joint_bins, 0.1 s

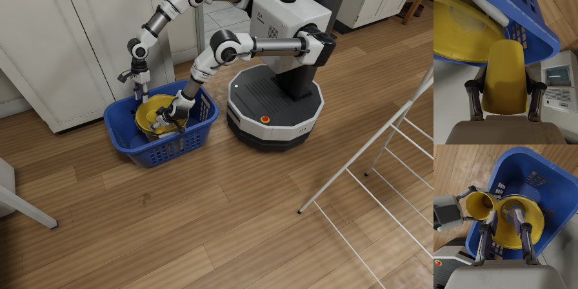R joints 117 -15 59 19 -43 152, 733 -67 472, 22 17 -96, 49 -87 -4, 31. L joints 105 -14 71 -83 31 51, 713 -3 358, 39 -58 -71, 82 57 0, 65. Torso joints 185. Camera 825 841 1254, -28 -53 -80, -89 46 0

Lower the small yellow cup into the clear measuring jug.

128 128 128 128 128 128 84 123 127 116 115 128 142 147 128
